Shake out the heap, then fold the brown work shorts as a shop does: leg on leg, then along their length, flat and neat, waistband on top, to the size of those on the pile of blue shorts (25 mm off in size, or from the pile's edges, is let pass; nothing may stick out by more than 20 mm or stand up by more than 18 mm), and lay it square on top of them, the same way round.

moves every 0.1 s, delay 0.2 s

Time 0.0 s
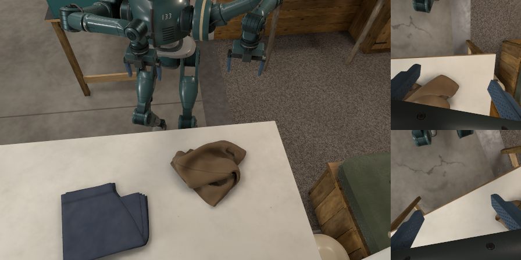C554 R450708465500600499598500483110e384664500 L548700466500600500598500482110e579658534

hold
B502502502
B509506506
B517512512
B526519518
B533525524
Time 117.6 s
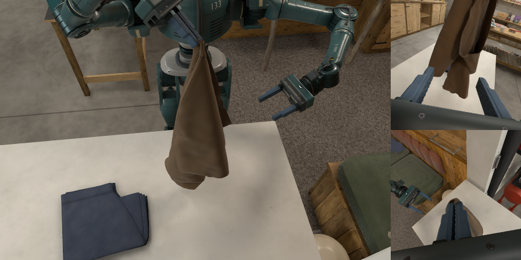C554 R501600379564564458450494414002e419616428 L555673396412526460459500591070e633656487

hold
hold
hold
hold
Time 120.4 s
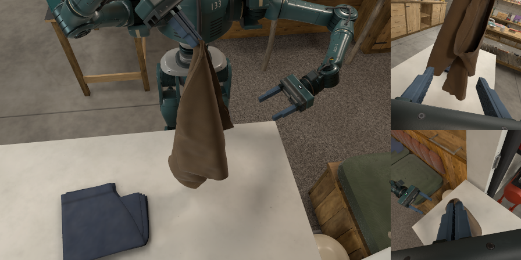C554 R501600379564564458450494414002e419616428 L555673396412526460459500591070e633656487

hold
hold
hold
hold
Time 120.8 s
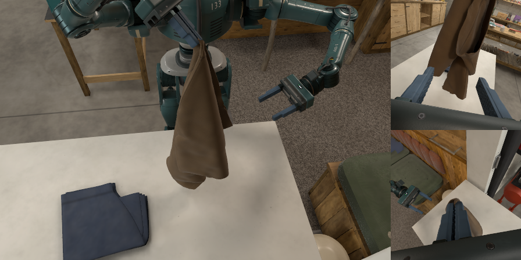C554 R501600379564564458450494414002e419616428 L555673396412526460459500591070e633656487

hold
hold
hold
hold
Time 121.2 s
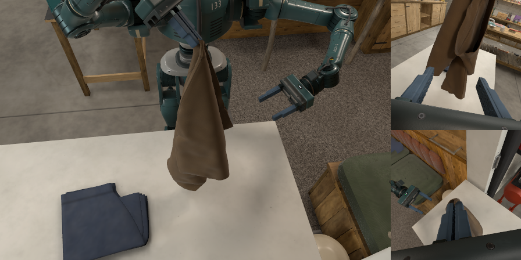C554 R501600379564564458450494414002e419616428 L555673396412526460459500591070e633656487

hold
hold
hold
hold
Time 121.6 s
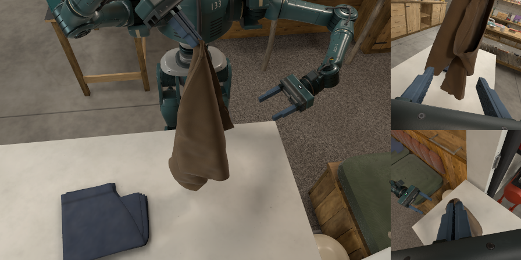C554 R501600379564564458450494414002e419616428 L555673396412526460459500591070e633656487

hold
hold
hold
hold
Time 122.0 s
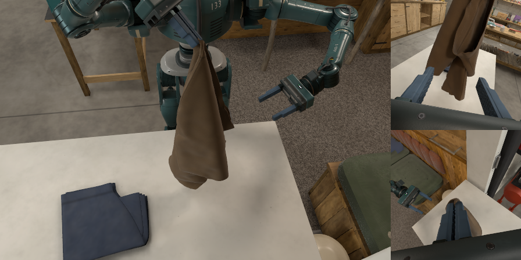C554 R501600379564564458450494414002e419616428 L555673396412526460459500591070e633656487

hold
hold
hold
hold
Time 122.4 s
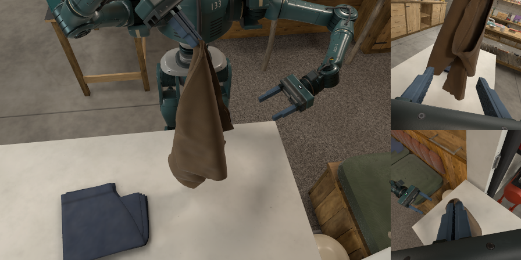C554 R501600379564564458450494414002e419616428 L555673396412526460459500591070e633656487

hold
hold
hold
hold
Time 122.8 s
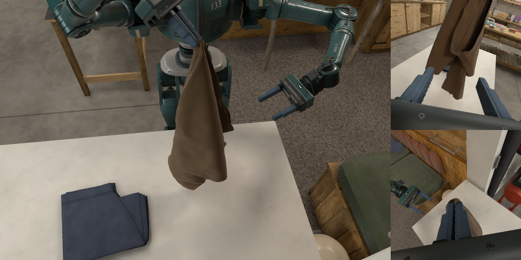C554 R501600379564564458450494414002e419616428 L555673396412526460459500591070e633656487

hold
hold
hold
hold
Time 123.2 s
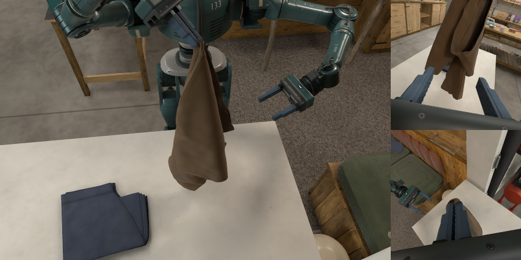C554 R501600379564564458450494414002e419616428 L555673396412526460459500591070e633656487

hold
hold
hold
hold
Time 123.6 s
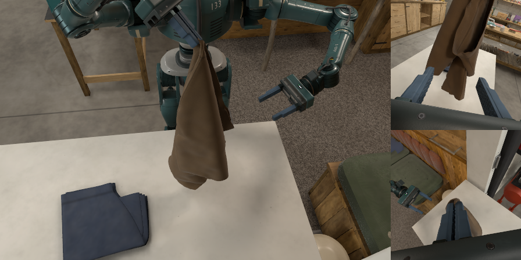C554 R501600379564564458450494414002e419616428 L555673396412526460459500591070e633656487

hold
hold
hold
hold
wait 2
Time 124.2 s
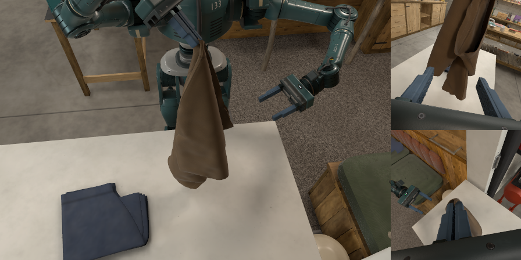C554 R501600379564564458450494414002e419616428 L555673396412526460459500591070e633656487

hold
hold
hold
hold
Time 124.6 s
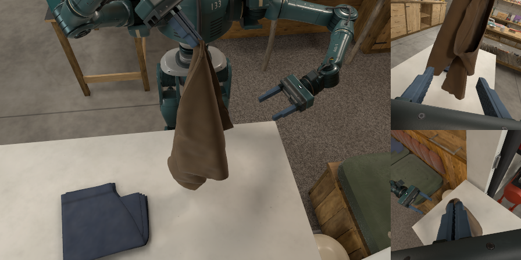C554 R501600379564564458450494414002e419616428 L555673396412526460459500591070e633656487

hold
hold
hold
hold
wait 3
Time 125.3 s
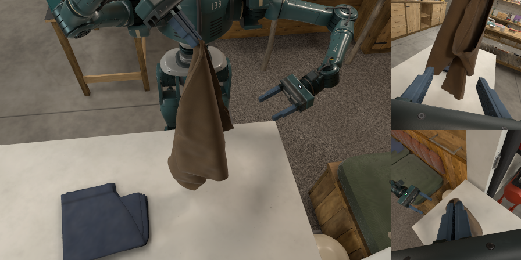C554 R501600379564564458450494414002e419616428 L555673396412526460459500591070e633656487

hold
hold
hold
hold
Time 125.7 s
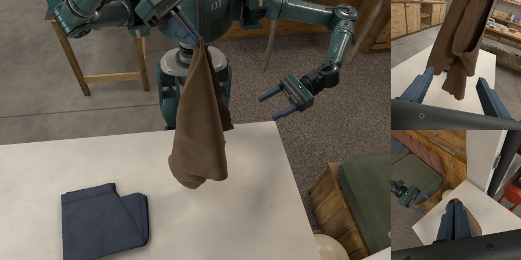C554 R501600379564564458450494414002e419616428 L555673396412526460459500591070e633656487

hold
hold
hold
hold
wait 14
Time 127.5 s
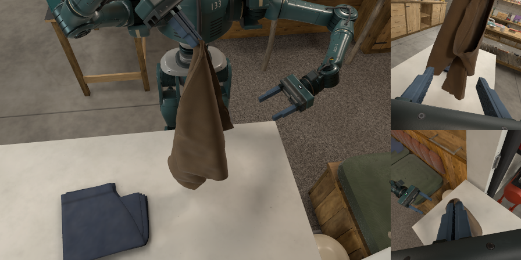C554 R501600379564564458450494414002e419616428 L555673396412526460459500591070e633656487

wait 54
L497500499507498500497
L494500497514496500495
L492500496517495501500
L492500497517494501500
L493501497516494500500
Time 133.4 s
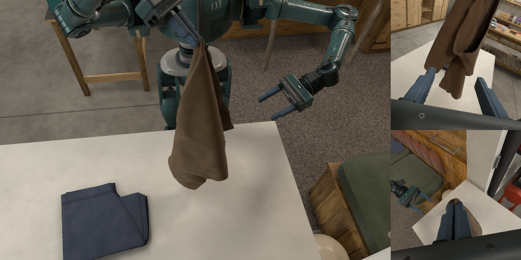C554 R501600379564564458450494414002e419616428 L554673396413530460456490589065e633655486

L492500497517494500495
L492500497517494501500
L493500497517495501497e495488488
L493501498517495500500
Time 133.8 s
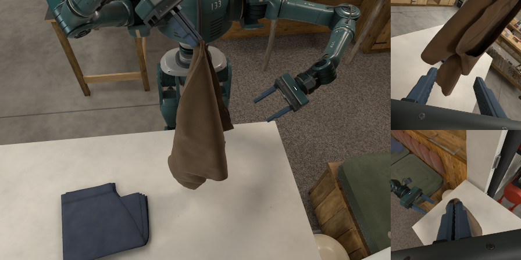C554 R501600379564564458450493414002e419616428 L551673394416539462449468580060e632652481

L492500498517494500500
L492500498516494501500
L492500498516495501495
L492500498517495500500
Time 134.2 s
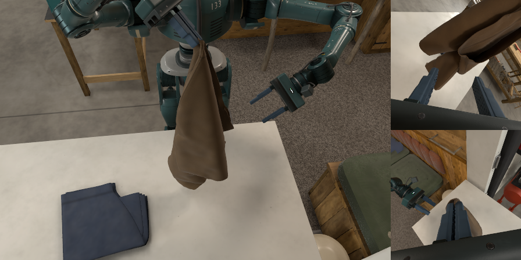C554 R501600379564564458450494414002e419616428 L547673393419548467443448564057e630647476

L493499498517495500500
L492499498516494501500
L492500498516494501495
L492500498517495501500
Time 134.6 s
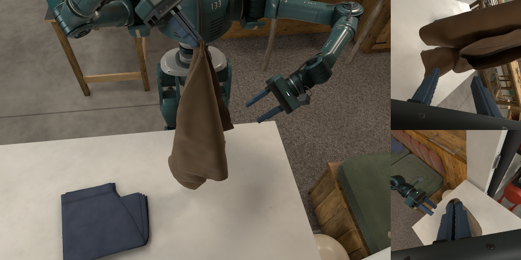C554 R501600379564564458450494414002e419616428 L544673392420555474440434544052e627643470

L492499498517495501497
L492499498516495500500e490489488
L492499498516495500500e490489489
L492499498516494501500
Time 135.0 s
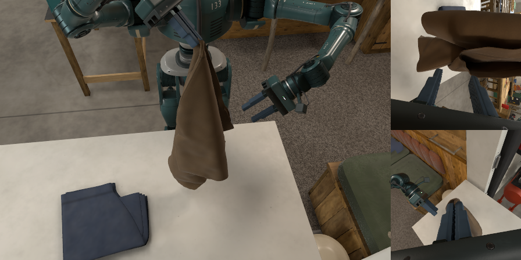C554 R501600378564564458450494414002e419616428 L540673391421559482438424520044e623640465

L492499498516494501495
L492498498516495500500
L492498498517495500497
L492499499517495501500
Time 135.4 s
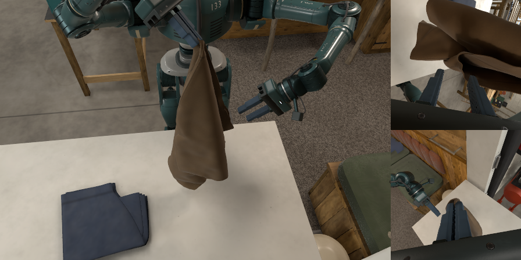C554 R501600379564564458450494414002e419616429 L536673390422562491438421496039e618636459

L492499499515495501500
L495500499509497500500
L498500500503499500500
hold
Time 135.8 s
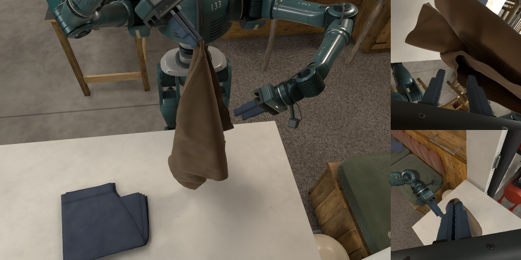C554 R501600379564564458450494414002e419616428 L533672390422562501440425472036e613635454

hold
L496504500
L491508501
L488510502
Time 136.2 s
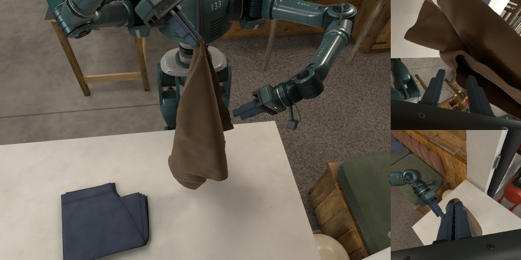C554 R501600379564564458450494414002e419616428 L532672390422562502441426469036e613634453

L488510501500500500497
L489510501
L490510502
L489510502
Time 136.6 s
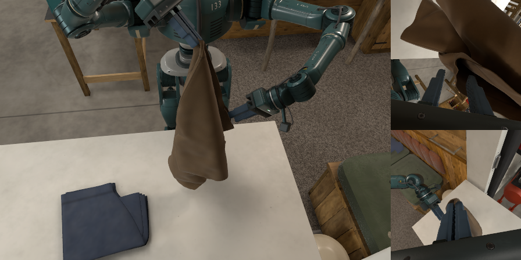C554 R501600379564564458450494414002e419616428 L527676390422562502441426469034e611636452

L490508501
L494505501
hold
L500500500
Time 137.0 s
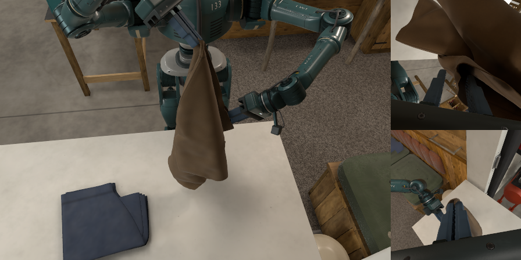C554 R501600379564564458450494414002e419616428 L523680391422562502440426469033e610637450

hold
hold
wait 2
L500500500500500500488
hold
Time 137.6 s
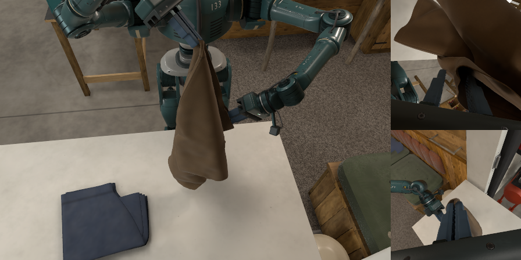C554 R501600379564564458450494414002e419616428 L522680391422562502441426469033e609637450

hold
hold
L500499500500500500490
hold
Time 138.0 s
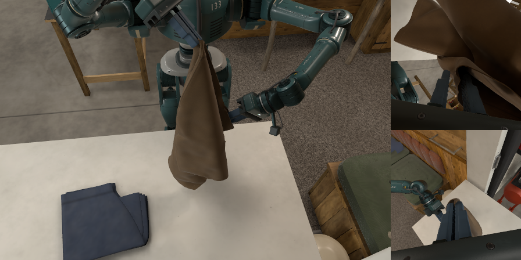C554 R501600379564564458450494414002e419616428 L522681390422562502441426469021e609637450

hold
hold
L499500500499500500495
L499500500499500500495
